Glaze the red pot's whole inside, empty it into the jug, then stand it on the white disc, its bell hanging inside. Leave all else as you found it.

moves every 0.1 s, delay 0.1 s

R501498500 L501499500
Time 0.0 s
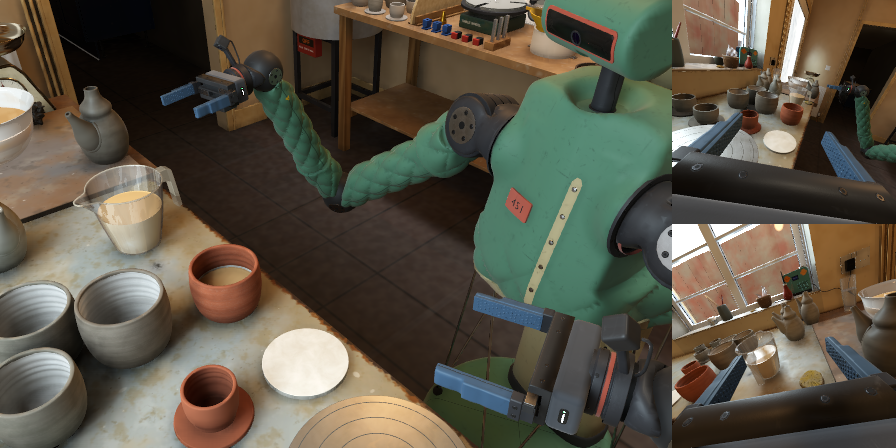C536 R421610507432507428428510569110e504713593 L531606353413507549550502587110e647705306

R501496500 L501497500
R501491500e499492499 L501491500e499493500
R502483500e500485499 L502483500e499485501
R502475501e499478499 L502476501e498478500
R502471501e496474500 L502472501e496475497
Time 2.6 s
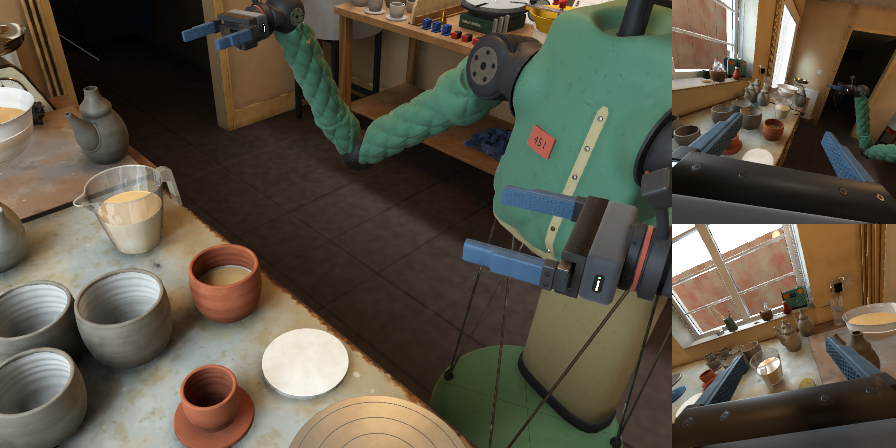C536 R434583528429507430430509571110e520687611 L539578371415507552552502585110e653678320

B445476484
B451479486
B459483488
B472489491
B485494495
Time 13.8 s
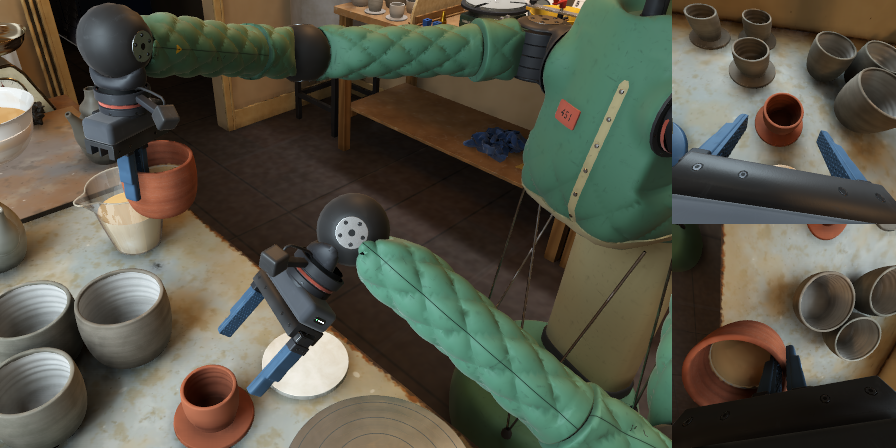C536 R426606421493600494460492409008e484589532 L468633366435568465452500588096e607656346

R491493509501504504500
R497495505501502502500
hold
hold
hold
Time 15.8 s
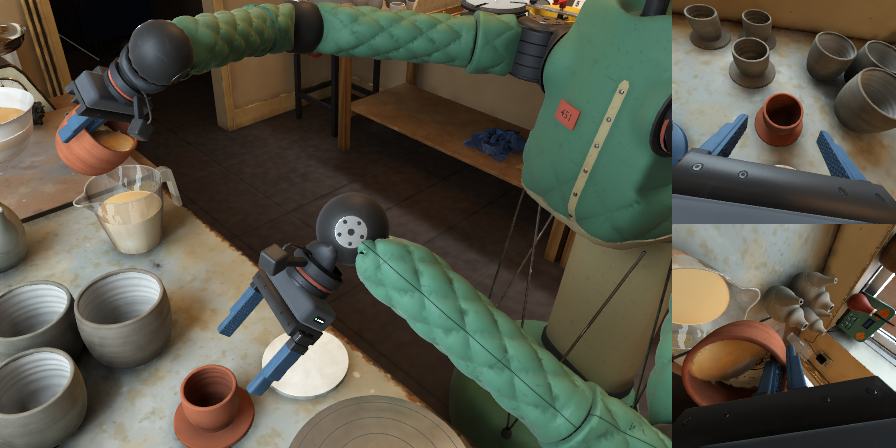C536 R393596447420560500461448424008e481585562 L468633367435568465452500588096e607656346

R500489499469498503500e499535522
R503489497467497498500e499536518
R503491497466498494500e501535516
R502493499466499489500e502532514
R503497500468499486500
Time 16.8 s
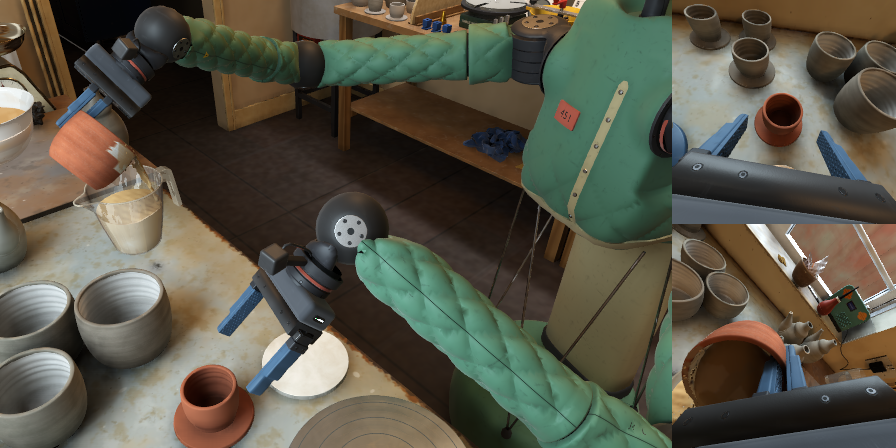C536 R394593446439548437432427511008e482614583 L468633367435568465452500588096e607656346

R505510502476502470500
R506512502478503469500
R506513503481503468500 L501499500
R507513503483503466500 L498502498
R508513502485504465500 L494506496
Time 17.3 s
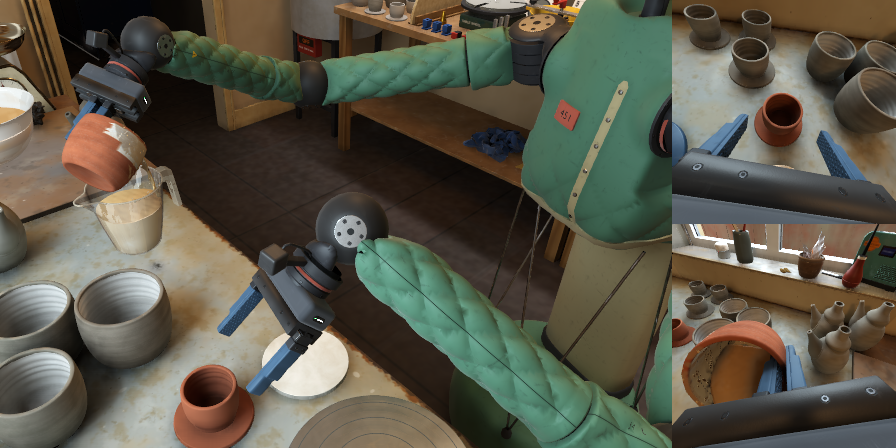C536 R396600447462548421407482533008e484627583 L468633367435568465452500588096e607656346

R509513502488505465500 L488512493
R510513502489505464500 L484516490
R510512503491505464500 L483518489
R511511503493505463500 L483518489
R512509503495505463500 L486514491
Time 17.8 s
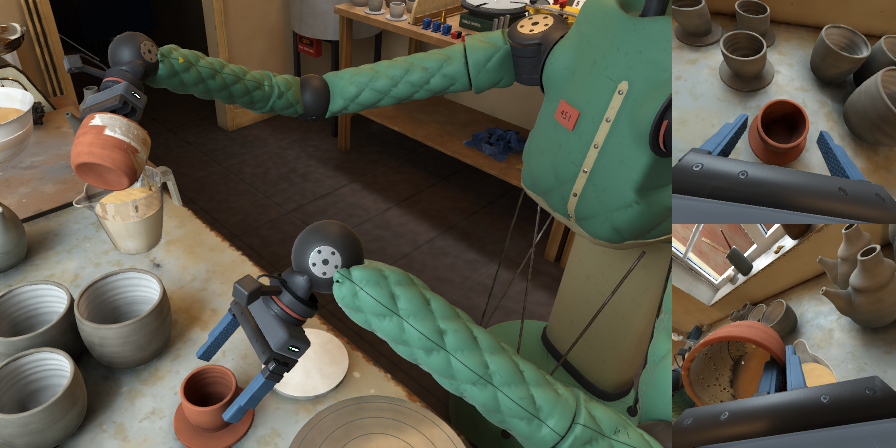C536 R400608448486548413421547539008e486635581 L460642362436568465452500588096e605658348

R514509502496506462500 L488511493
R513506503498506463500 L492507496
R514504503500506464500 L495505498500500501460
R514501503501507464500 L498502499500500501460
R514499502502507465500 L500499500500500500460
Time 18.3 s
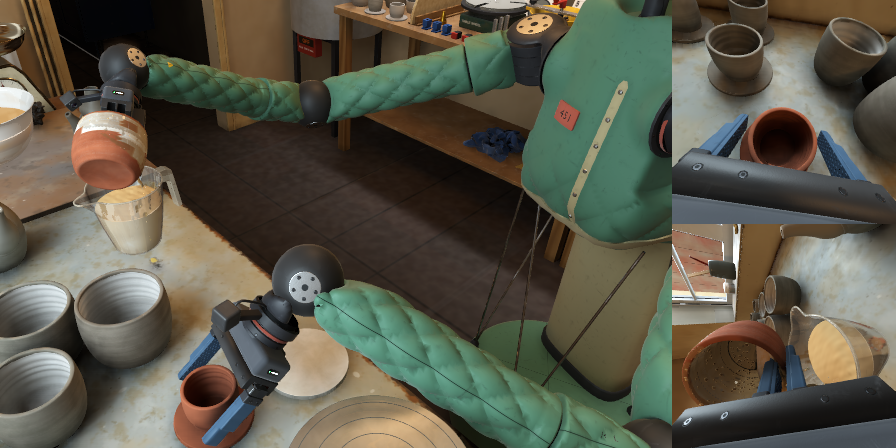C536 R407613450510546412481588543008e486637579 L455647359435567465452500588090e603659350

R513497502503507465500 L501498500500500500460
R513496502504507465500 L501498500500500500460
R513494502504507466500 L501498500500500500490
R513491501505508466500 L501498500500500500490
R511490500506508467500 L501498500500500500490
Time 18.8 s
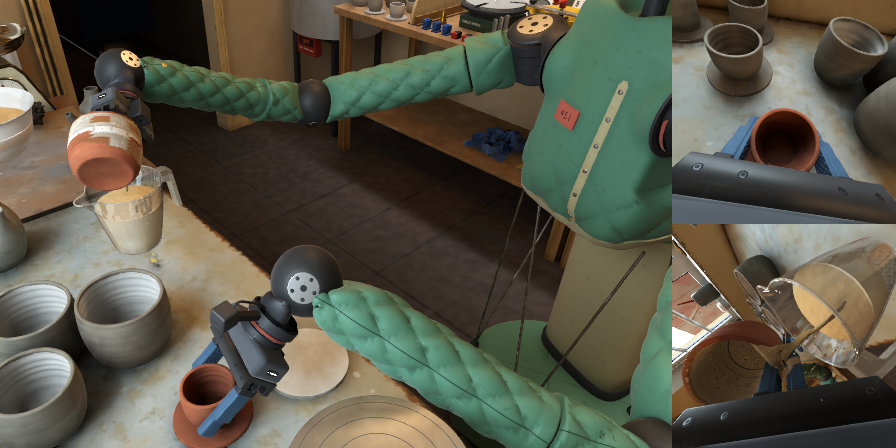C536 R413613450525541412536580548008e486637578 L454647359435568465452500588067e603659350

R511488500506508467500
R510487499506508468500
R509486499507508469500e500500487
R508486499507508469500e499499487
R507486498506508469500e499498490
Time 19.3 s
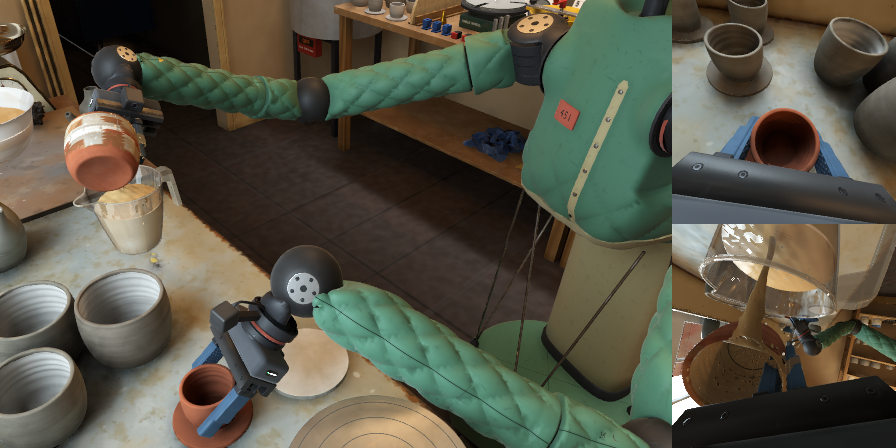C536 R418607450535534413583531546008e486635577 L454647359435568465452500588067e603659350

R505484498505508468500e498497491 L502494501
R504484498504507469500 L502489501
R504485498502507472500 L501480500
R503485499500506475500 L502472500
R503488501498505478500 L505463500501499501500
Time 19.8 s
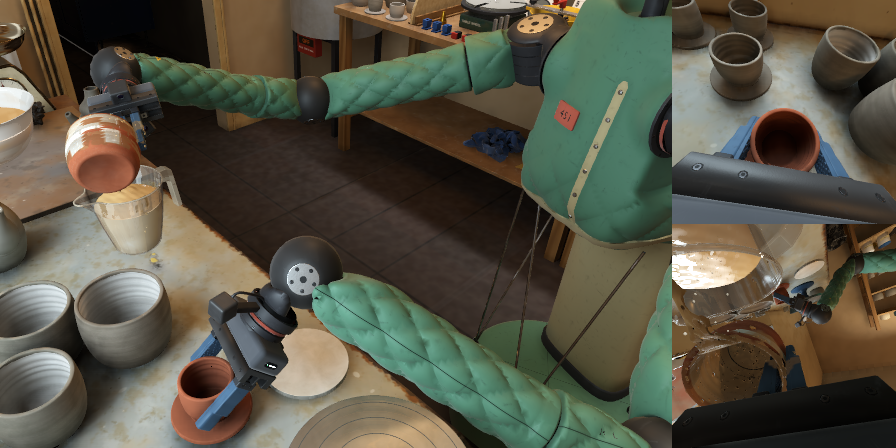C536 R419601448538521410592483535008e485634578 L454642359435568465452500588067e602658350

R502490501496505482500 L508459498503499502500
R502492501494505485500 L513460497510497507500
R502491502493504486500 L517465496518494511500
R502492502492504488500 L518473496524492514500e505520508
R502493502490505489500 L516478497527491515500
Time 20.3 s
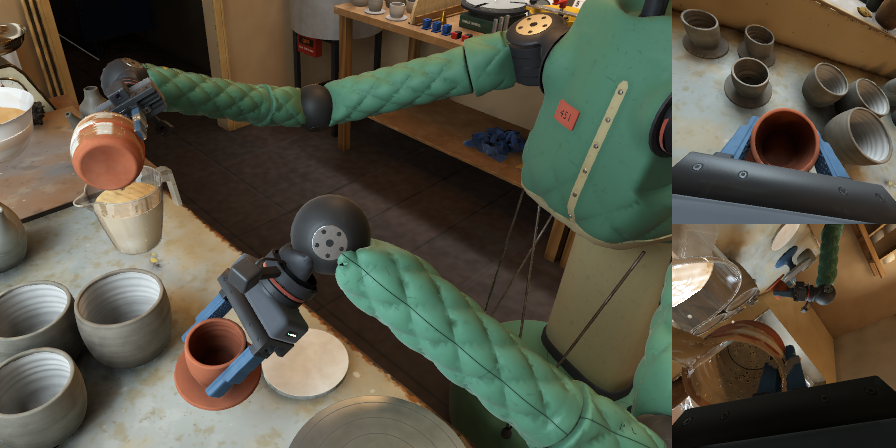C536 R420597449535502406585457531007e488641580 L460624357430566473448478582067e602654348

R501493503490505490500 L516484498528492514500
R499493504490504490500 L516485497529492512500
R499491505489503489500 L517486497530493511500
R498492505489503488500e510525487 L517486498531493510500
R497491506489502489500e509523485 L519488497531494508500
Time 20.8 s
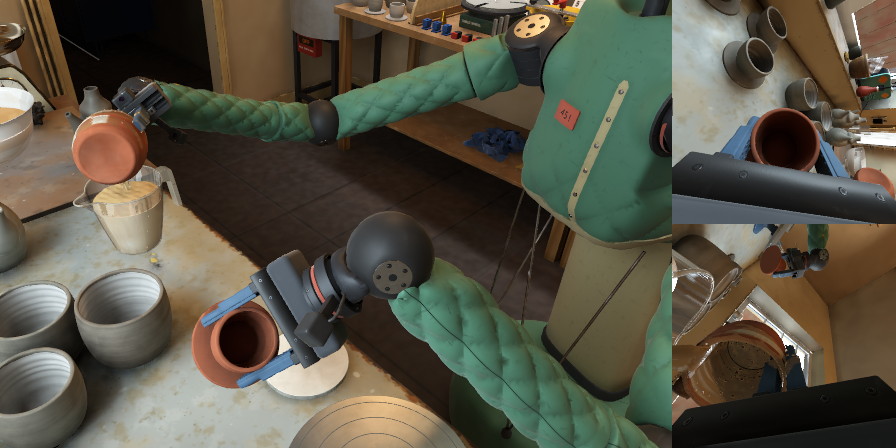C536 R419594450525479406578446533007e492652581 L468616356418557495448430549067e607667353

R496491507489501488500e509521484 L521487496532494507500
R496493507490500488500e508519484 L521489496532495506500
R497493507490499488500e508518483 L522488496532496505500
R498495506492498491500e506514483 L523490496532498503500
R499495505494498494500 L525489496534498501500
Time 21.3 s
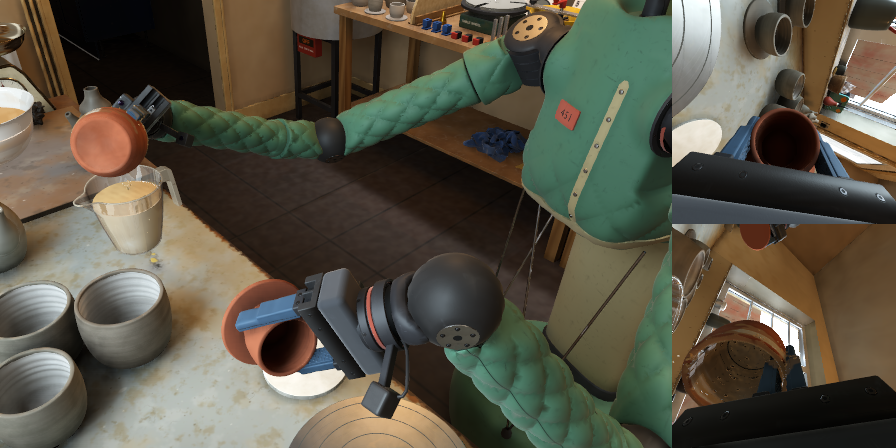C536 R417591454518458411565437543007e497662578 L479610353412544518455411495067e608680362

R500497503497499497500 L526490495533499500500
L526490495532500499500e492515520
L528490495532501498500
R501497501 L529491495532502497500
L530491494531503495500
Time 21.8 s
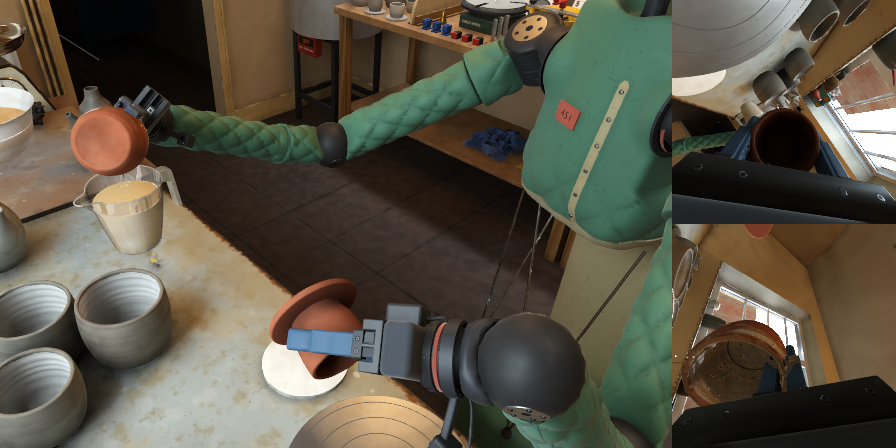C536 R416591455517454413562436546007e498665576 L493606350412528539453431445067e606688371

L528491494529504495500
R501497501499500500500 L523491495524504495500e493503509
L517493497518504496500
L511495500512503497500
L507496500508502498500
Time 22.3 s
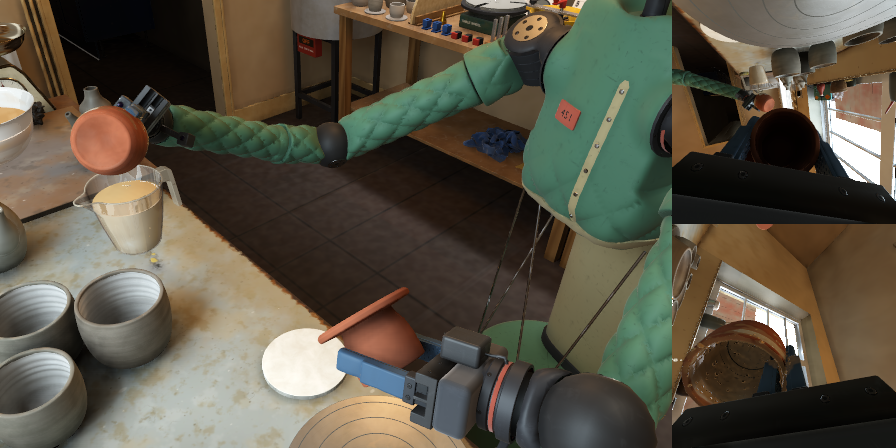C536 R416590455517454413562436546007e498665576 L505603347417514554444465424067e605692376

hold
hold
hold
hold
hold
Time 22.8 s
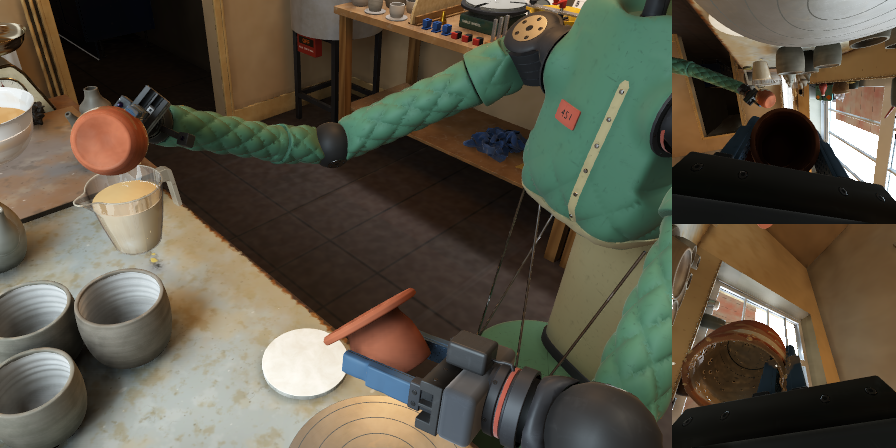C536 R416590455517454413562436546007e498665576 L506603347418513556443470424067e605692376

R502497500
hold
hold
hold
R501498500501501502500
